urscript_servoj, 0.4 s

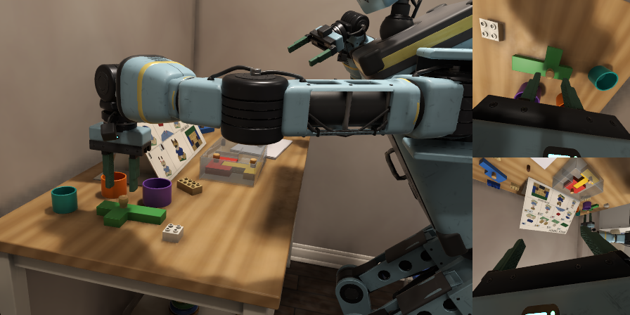R joints 37 63 55 143 -76 90 -2, 356 -338 329, 73 46 -51, -64 73 -25, 110. L joints 120 31 -88 60 -93 89 121, 662 271 74, 1 0 -100, 100 3 1, 42. Torso joints 327. Base. Camera 289 954 395, 18 -93 -32, -97 -22 7
servoj([0.6443, 1.1018, 0.9545, 2.5009, -1.3296, 1.5628, -0.0272]) # right
rq_move(0) # right
servoj([2.0896, 0.5338, -1.5347, 1.0475, -1.6164, 1.5569, 2.1095]) # left
rq_move(159) # left
set_torso([0.327])
set_base([0.000, 0.000, 0.0000])

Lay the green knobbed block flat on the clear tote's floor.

servoj([2.0495, 0.5269, -1.5421, 1.0406, -1.6286, 1.5228, 2.1099]) # left
set_base([0.000, 0.000, 0.0003])
